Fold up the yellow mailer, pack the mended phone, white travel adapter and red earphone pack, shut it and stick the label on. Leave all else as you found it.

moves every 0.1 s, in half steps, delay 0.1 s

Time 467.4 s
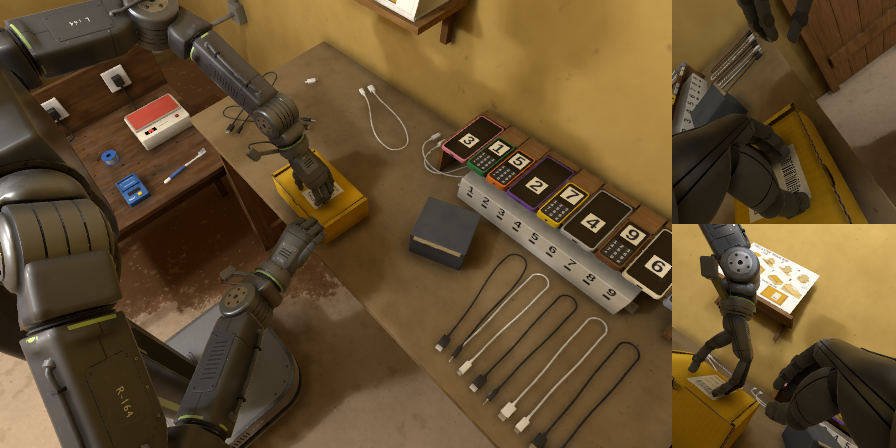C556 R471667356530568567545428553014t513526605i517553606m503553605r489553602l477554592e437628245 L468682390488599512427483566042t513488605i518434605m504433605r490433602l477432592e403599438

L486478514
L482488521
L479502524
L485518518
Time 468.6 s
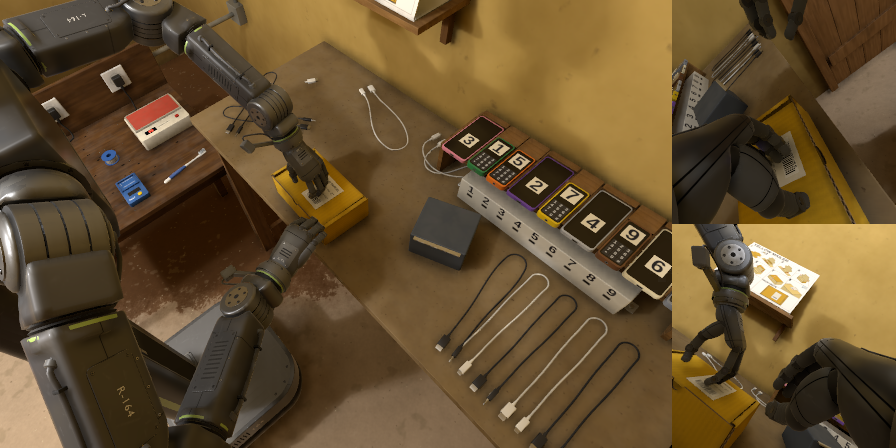C556 R471667356530568567545428553014t513526605i517553606m503553605r489553602l477554592e437628245 L465680395488598512427483566043t513488605i518433605m503433606r490433602l477432592e399599442

L480502520
L484516516e492506506
L489528509e498512499
L495524503
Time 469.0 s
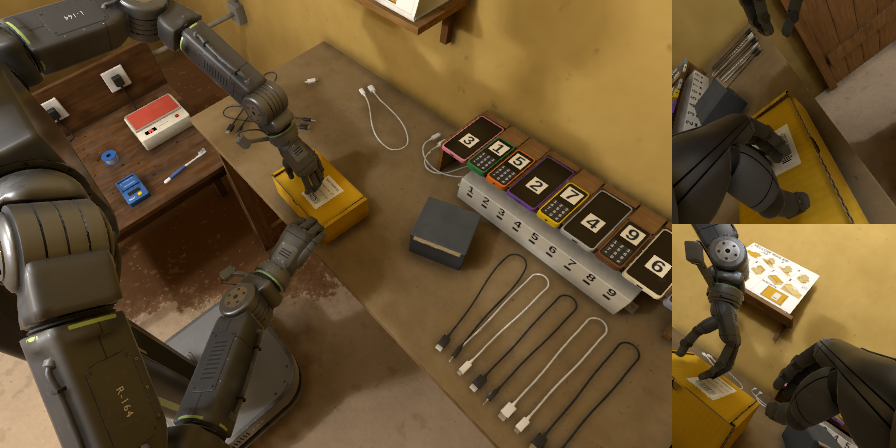C556 R471667356530568567545428553014t513526605i517553606m503553605r489553602l477554592e437628245 L463681398488598512427483567043t513488605i518433605m503433606r490433602l477432592e397599444

L497512500
L496496502
L499482504
L511476515
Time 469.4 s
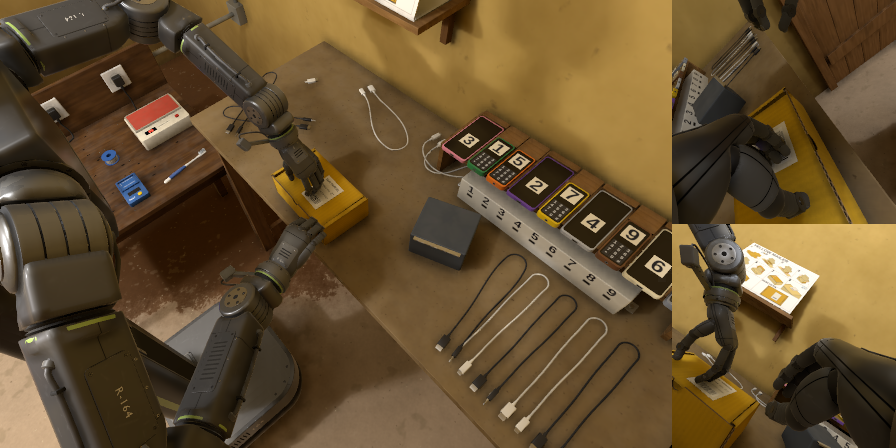C556 R471667356530568567545428553014t513526605i517553606m503553605r489553602l477554592e437628245 L463682398488599512427483567042t513488605i518433605m503434605r490433602l477432592e397599444

L529476524
L541488535
L544502534
L535516527
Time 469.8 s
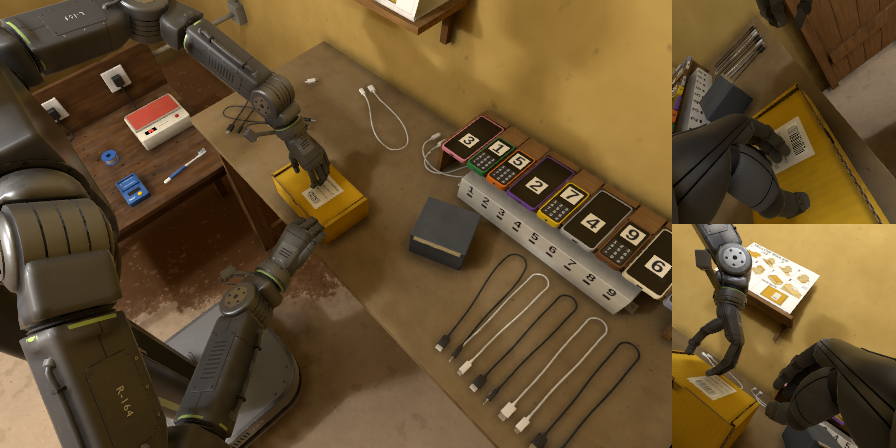C556 R471667356530568567545428553014t513526605i517553606m503553605r489553602l477554592e437628245 L468679402487598512427482566042t513488605i518433605m504433606r490433602l477432592e398600443

L518526515
L506522508
L497510503
L492484506500500500500e498486506
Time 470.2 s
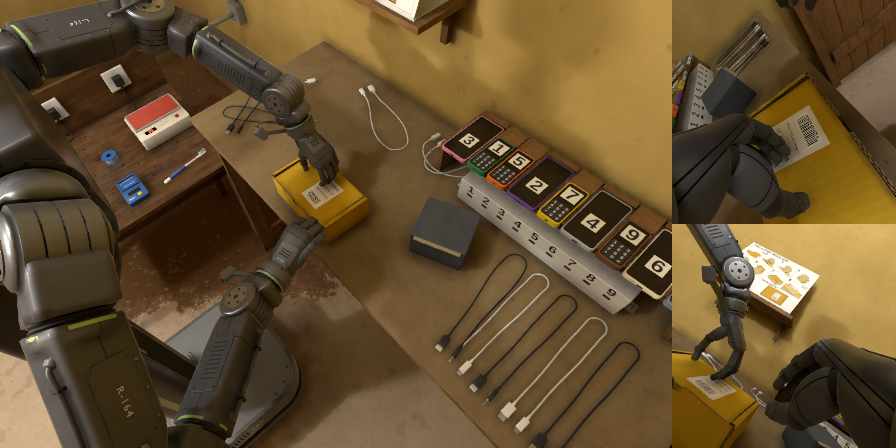C556 R471667356530568567545428553014t513526605i517553606m503553605r489553602l477554592e437628245 L471681404488599512427483567042t513488605i518434605m504434605r490433602l477432592e399603441

L483458511499496502500e489466519
L455440522493486502500e459448546
L422434531489476501500e429444566
L394438539483468501500e398446578
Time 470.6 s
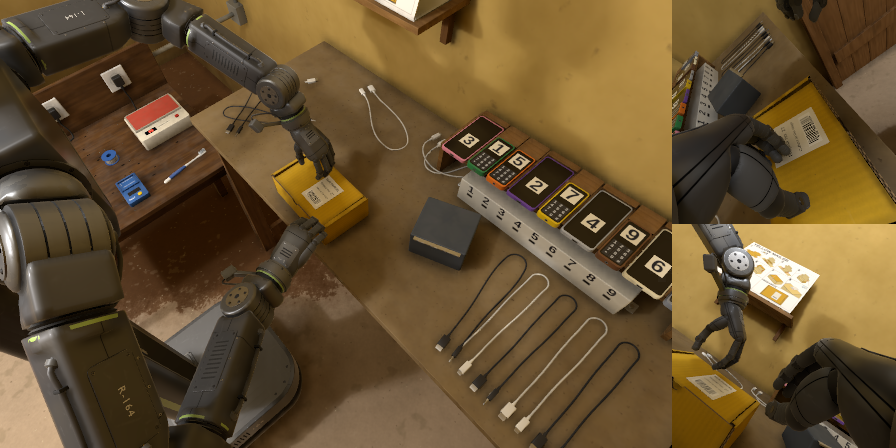C556 R471667356530568567545428553014t513526605i517553606m503553605r489553602l477554592e437628245 L468676406487599510425484564043t513488605i518433605m504433606r490433602l477432592e397599444

L377442543479462500500e379448579
L373446545477458502500
L372446544477458502500
L372448544476458503500
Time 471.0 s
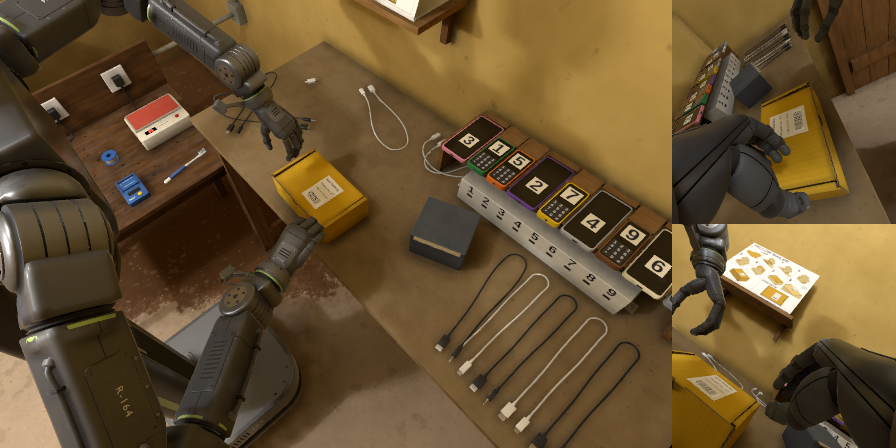C556 R471667356530568567545428553014t513526605i517553606m503553605r489553602l477554592e437628245 L450667413486599497414490549043t513488605i518433605m504433606r490433602l477432592e380591456

L377450540477460502500
L407462529483470501500
hold
hold
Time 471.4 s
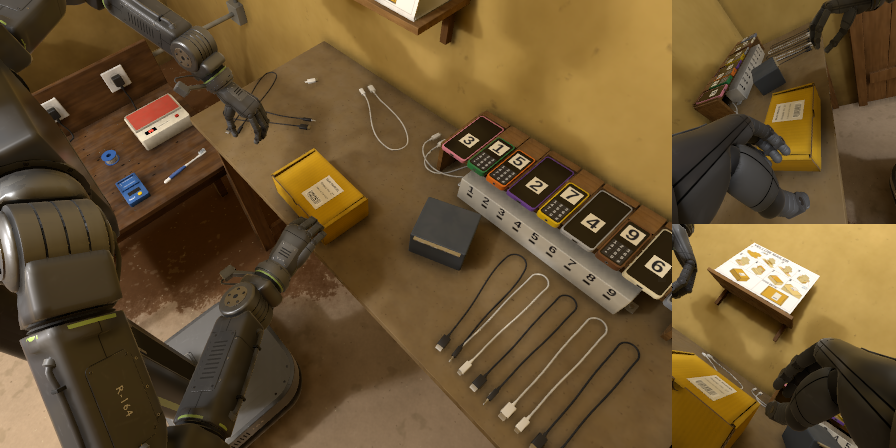C556 R471667356530568567545428553014t513526605i517553606m503553605r489553602l477554592e437628245 L433660419488598484406494532043t513488605i518433605m504433606r490433602l477432592e356587463

hold
hold
hold
hold
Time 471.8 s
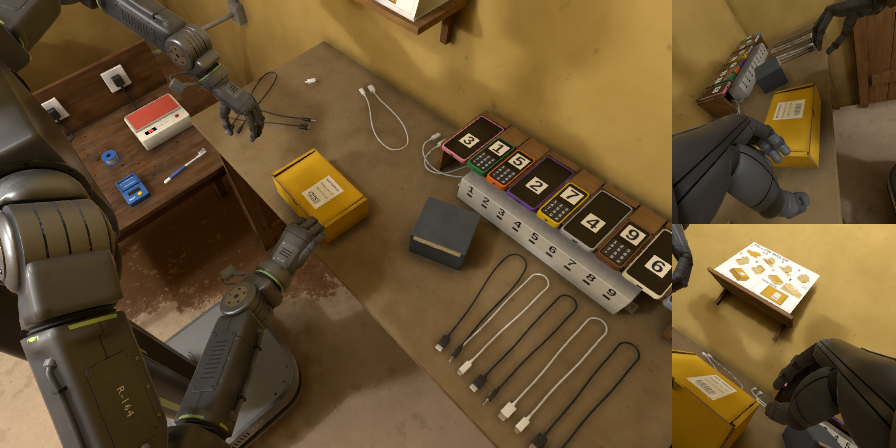C556 R471667356530568567545428553014t513526605i517553606m503553605r489553602l477554592e437628245 L432660419488598483405493531043t513488605i518433605m504433606r490433602l477432592e353587464

hold
R496498499 L496500499
R496498499 L496500502
hold
R497498497
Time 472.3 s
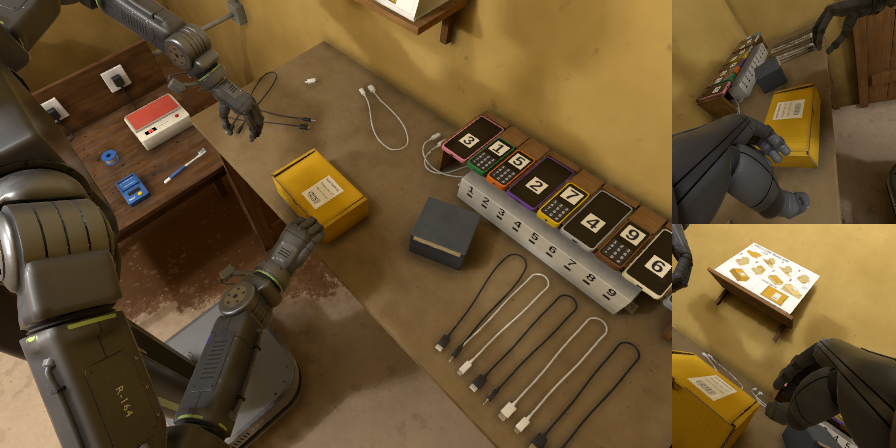C556 R471667356530568567545428553014t513526605i517553606m503553605r489553602l477554592e437628245 L431660419488598483405493531043t513488605i518433605m504433606r490433602l477432592e353587464

hold
hold
hold
R501492483t500494500i500505500m500506501r500505500l500506500 L479490500t500506500i500495500m500495500r500494500l500494500
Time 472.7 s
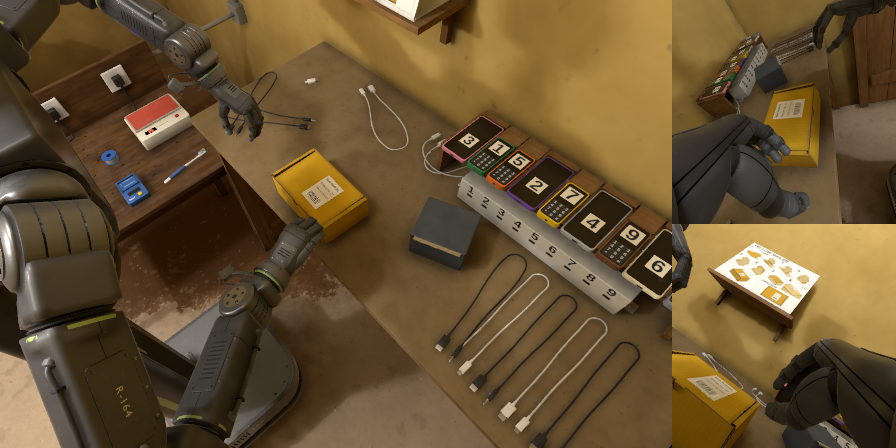C556 R470666356530568567545428553014t513526605i517553606m503553605r489553602l477554592e437628244 L431660419488598483405493531043t513488605i518433605m504433606r490433602l477432592e352587464

R504484467t500489500i500511500m500511501r500510500l500511500 L459482502t500509500i500491500m500491500r500491500l500491499
R506476453t500484500i500515500m500514500r500512500l500512500 L444476505e442486501
R505472447t500482500i500517500m500517500r500515501l499517499 L437474507
R507472445i500513500m500513500r500513500 L435472508
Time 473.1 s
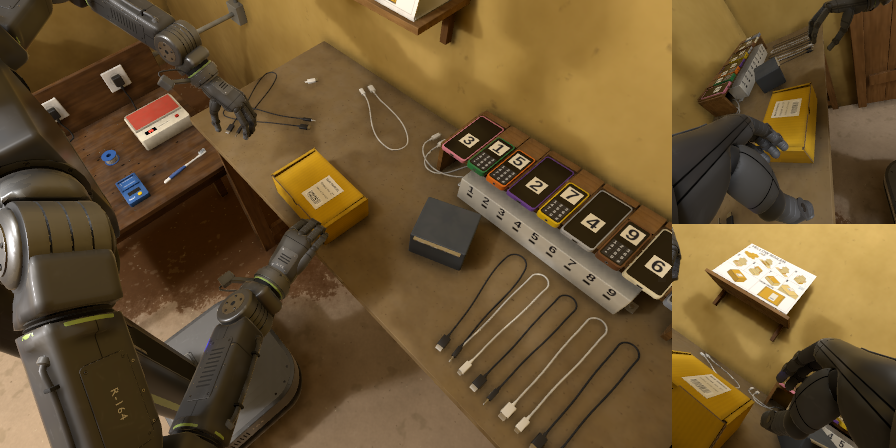C556 R471664351530568567545428553039t513514605i517565606m503565605r489564602l477566592e438623242 L426657420488598483405494531059t513496605i518425605m504425606r490425602l477423591e347586464

R508474450t500492500r500510500l500508499 L438476508
R507482464 L454482505
Rl500501500
hold
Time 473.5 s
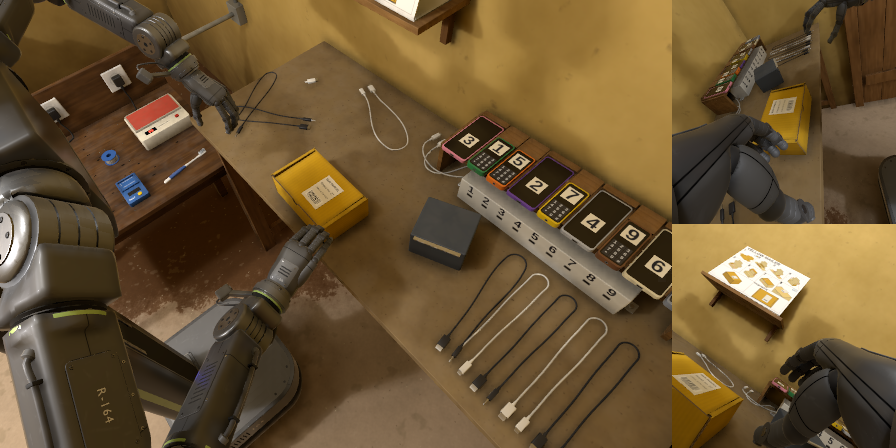C556 R473661344530568567545428553060t513503605i518575606m503575606r489576602l477577591e441611238 L417654421488598483405494531060t513497605i518424605m504424606r490424602l477423591e336585463

hold
R498498499
hold
hold
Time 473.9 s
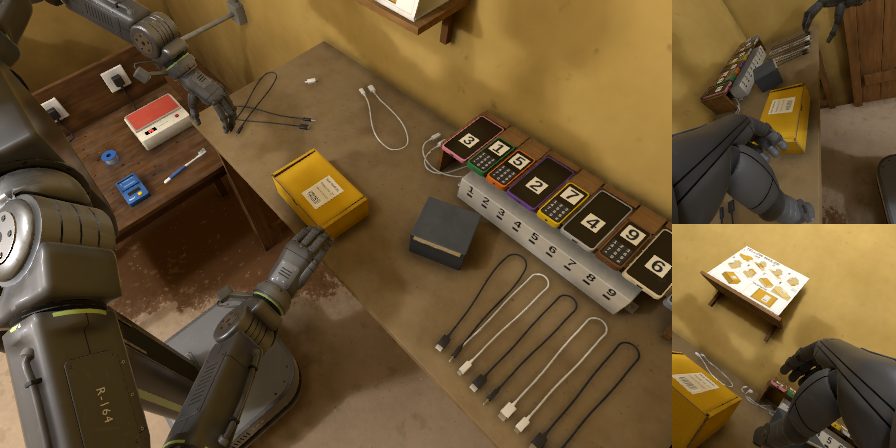C556 R473660343530568567545428553060t513503605i518576606m503575606r489576602l477577591e441610238 L416653421488598483405493531060t513497605i518424605m504424606r490424602l477423591e335585463

hold
hold
hold
hold
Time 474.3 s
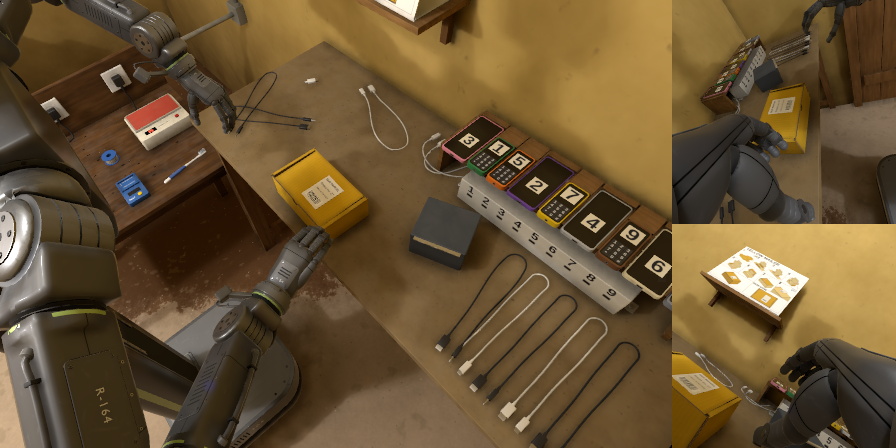C556 R473660343530568567545428553060t513503605i518576606m503575606r489576602l477577591e441610238 L416653421488598483405493531060t513497605i518424605m504424606r490424602l477423591e335585463

hold
hold
hold
hold
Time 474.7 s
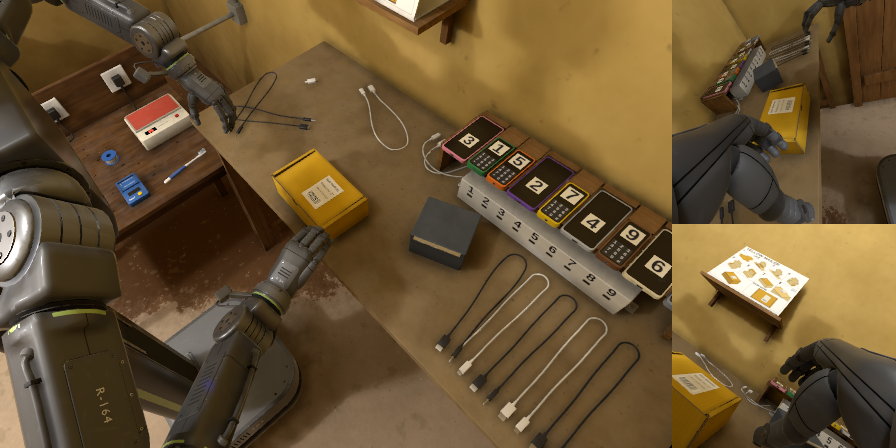C556 R473660343530568567545428553060t513503605i518576606m503575606r489576602l477577591e441610238 L416653421488598483405493531060t513497605i518424605m504424606r490424602l477423591e335585463

done
